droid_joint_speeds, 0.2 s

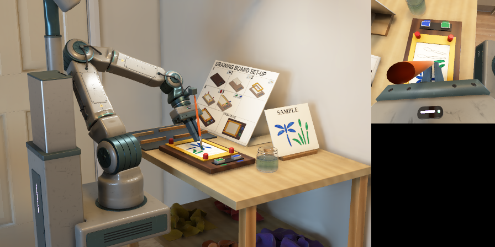R joints -103 44 -94 127 10 54 79, 395 70 69, 14 -57 -81, -97 -24 0, 6. Torso joints 358. Base. Camera -645 -1563 631, 50 83 -25, 85 -52 -1

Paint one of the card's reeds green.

[0.01, 0.00, 0.01, 0.00, 0.00, 0.00, 0.00, 1.00, 0.000, 0.000, 0.000, 0.00]
